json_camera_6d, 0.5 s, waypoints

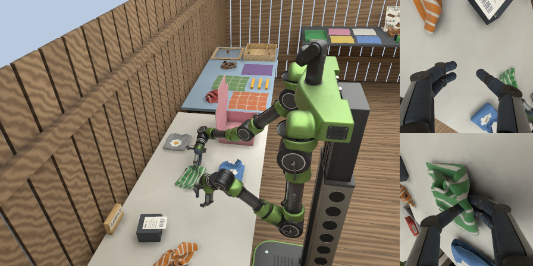R -27 217 1939, -18 98 -3, 21 6 98, 1, tips 0 -9 143, 12 9 145, -12 10 145. L 4 321 1504, -26 74 61, -55 -64 54, 36, tips 0 27 145, 12 -26 146, -12 -26 146. Base. Camera 1299, -7 -82 -56
{"right": {"position": [-0.027, 0.217, 1.939], "rotation": [-0.961, -0.170, 0.219, 0.211, 0.065, 0.975], "gripper": 0.001, "thumb": [0.000, -0.009, 0.143], "index": [0.012, 0.009, 0.145], "middle": [-0.012, 0.010, 0.145]}, "left": {"position": [0.004, 0.321, 1.504], "rotation": [-0.792, 0.195, -0.578, -0.550, -0.639, 0.538], "gripper": 0.036, "thumb": [0.000, 0.027, 0.145], "index": [0.012, -0.026, 0.146], "middle": [-0.012, -0.026, 0.146]}, "base": [0.000, 0.000, 0.000]}

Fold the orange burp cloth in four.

{"right": {"position": [-0.027, 0.215, 1.937], "rotation": [-0.961, -0.165, 0.221, 0.215, 0.057, 0.975], "gripper": 0.025, "thumb": [0.000, -0.022, 0.146], "index": [0.012, 0.021, 0.147], "middle": [-0.012, 0.021, 0.147]}, "left": {"position": [0.004, 0.321, 1.505], "rotation": [-0.792, 0.196, -0.578, -0.550, -0.640, 0.537], "gripper": 0.036, "thumb": [0.000, 0.028, 0.145], "index": [0.012, -0.026, 0.146], "middle": [-0.012, -0.026, 0.146]}, "base": [0.000, 0.000, 0.000]}
